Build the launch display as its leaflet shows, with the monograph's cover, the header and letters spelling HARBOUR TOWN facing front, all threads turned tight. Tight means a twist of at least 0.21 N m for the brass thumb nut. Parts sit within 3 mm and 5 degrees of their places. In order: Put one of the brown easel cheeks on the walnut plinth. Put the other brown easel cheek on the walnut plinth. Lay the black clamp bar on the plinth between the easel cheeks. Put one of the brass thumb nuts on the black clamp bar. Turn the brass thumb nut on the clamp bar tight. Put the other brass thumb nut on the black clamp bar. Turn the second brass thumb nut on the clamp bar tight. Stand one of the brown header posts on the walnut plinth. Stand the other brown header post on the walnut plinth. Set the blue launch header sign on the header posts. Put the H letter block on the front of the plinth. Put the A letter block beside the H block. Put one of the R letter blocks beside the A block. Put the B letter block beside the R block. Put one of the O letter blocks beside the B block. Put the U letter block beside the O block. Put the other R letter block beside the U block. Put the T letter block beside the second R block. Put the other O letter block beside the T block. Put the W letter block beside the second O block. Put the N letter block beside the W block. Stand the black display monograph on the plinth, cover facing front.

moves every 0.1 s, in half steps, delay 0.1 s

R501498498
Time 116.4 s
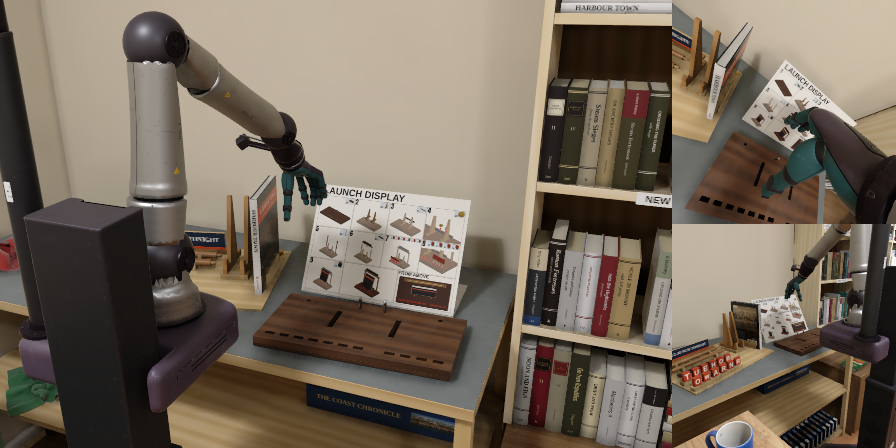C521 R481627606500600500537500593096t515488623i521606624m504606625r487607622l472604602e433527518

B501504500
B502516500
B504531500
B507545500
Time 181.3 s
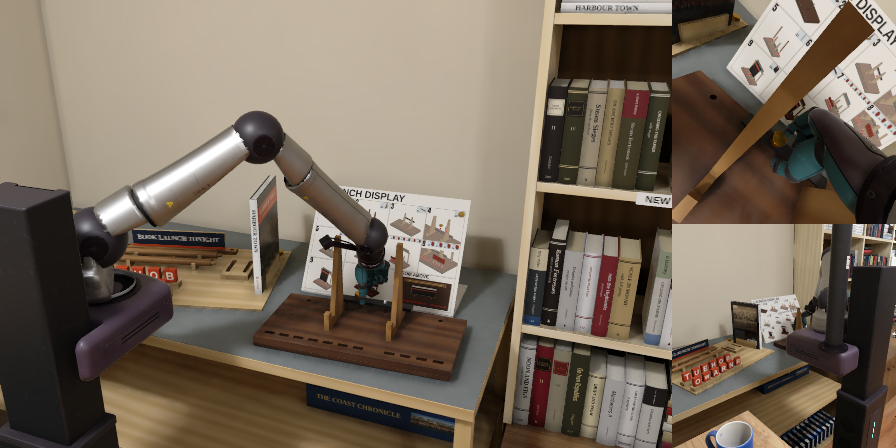C521 R521685609495600500515500599020t515524624i515574626m506544574r490541566l479539559e467573550

R463498544i500499500
R446498521
R437498512t505504500
R441498474t510507500
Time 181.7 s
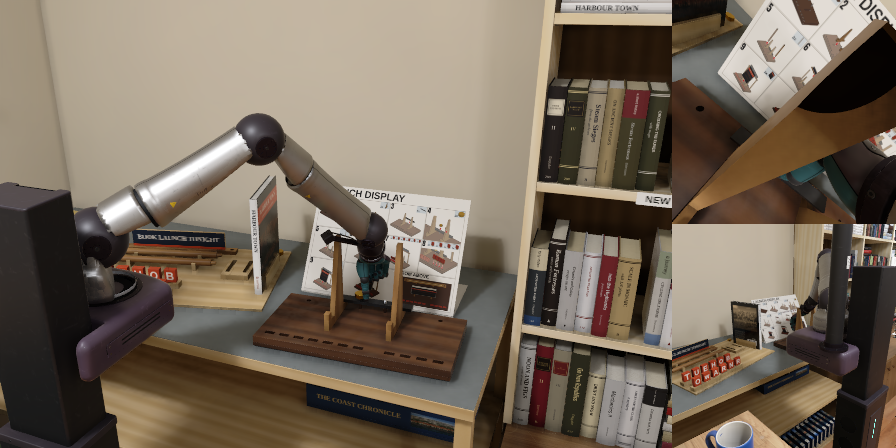C521 R520685617495600500515501599023t506518624i515569625m506544574r490541566l479539559e466574555

R457498437t513513500
R497496432t507511499
R531498455t500502500
R551498478t497498500
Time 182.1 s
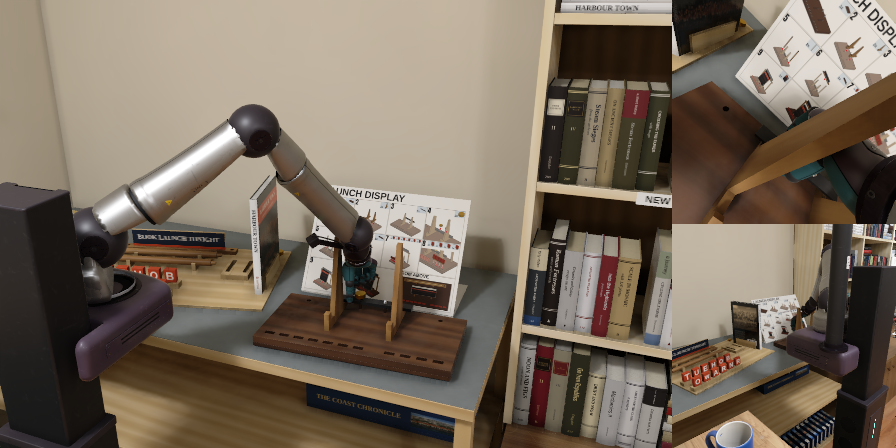C521 R512685610495600500515500599016t518526624i515569625m506544574r490541566l479539559e465569548

R562500486e512528512
R558500519
R536500559i499489498
R494498568i500494499
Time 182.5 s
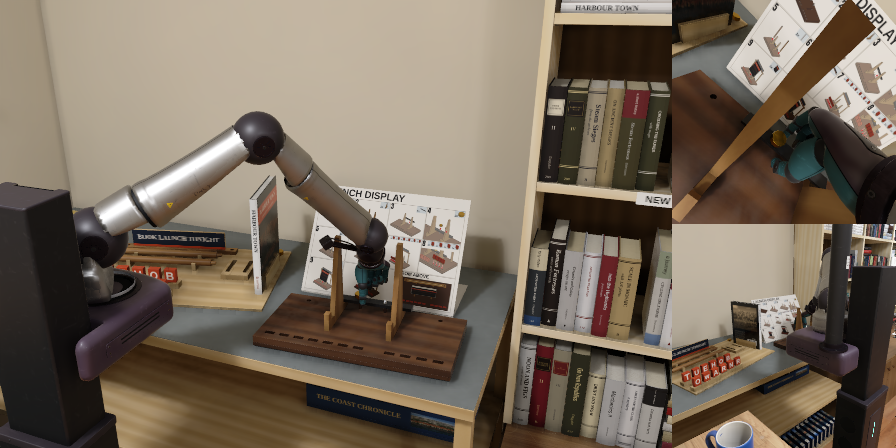C521 R521685609495600500515500599019t515524624i515574626m506544574r490541566l479539559e467573550

R463498544i500499500
R444498520
R437496512i500501500
R441498474t510506500
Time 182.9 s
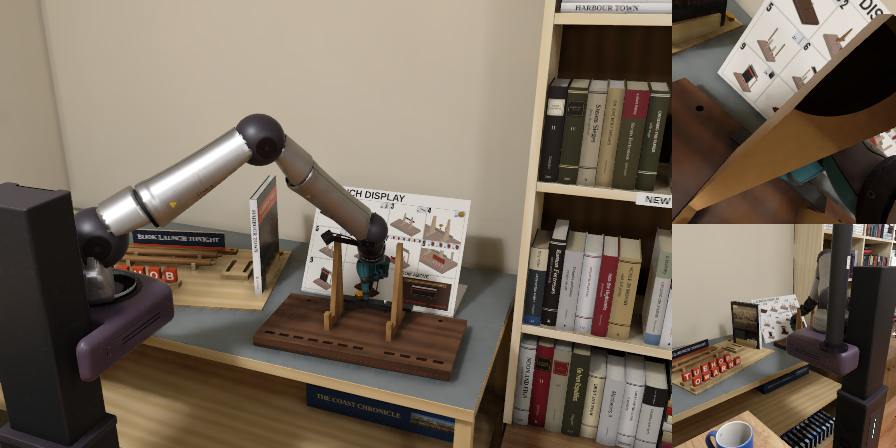C521 R520686617495600500515501599022t506519624i515569625m506544574r490541566l479539559e466574555

R457498437t513512500
R497498432t508511499
R530498457t501502500
R550498480t498499500
